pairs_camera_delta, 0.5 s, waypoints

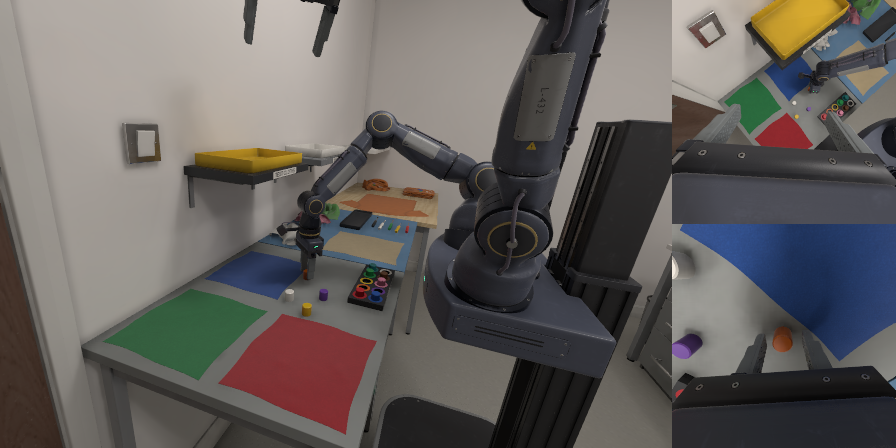R -92 151 994, -8 95 30, -45 -31 84, 46. L -86 -309 526, -33 60 73, 89 -7 46, 110. Base. Camera 480, 8 -95 -31

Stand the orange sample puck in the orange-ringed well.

R: position x=+0 y=+2 z=+0 rotation rx=+0.0 ry=-0.1 rz=+0.1 grip=-27 | L: position x=+0 y=+0 z=+0 | base forward=+0 left=+0 turn_left=+0.0
